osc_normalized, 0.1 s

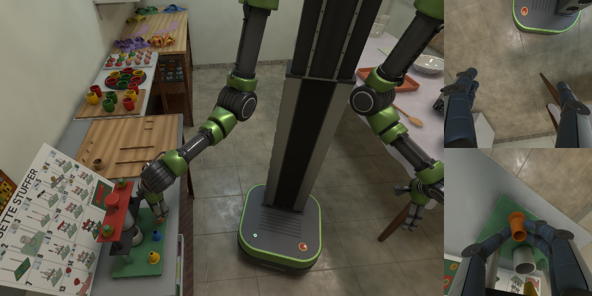R 452 -476 61, 12 0 -99, 52 85 6, 16, tips 0 -17 145, 12 17 146, -12 15 147. L 171 390 -12, 0 0 -100, -100 0 0, 126, tips 0 75 145, 12 -74 147, -12 -74 147. Base. Camera 817 -128 809, -68 -20 -70, -26 97 -2

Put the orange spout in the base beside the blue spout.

[0.000, 0.000, 0.000, 0.000, 0.000, 0.000, 0.99, 0.000, 0.000, 0.000, 0.000, 0.000, 0.000, 0.000, 0.000, 0.000, 0.000, 0.000, 0.000, 0.000, 0.000, 0.000, -1.00, 0.000, 0.000, 0.000, 0.000, 0.000, 0.000, 0.000, 0.000, 0.000, 0.000, 0.000, 0.000]
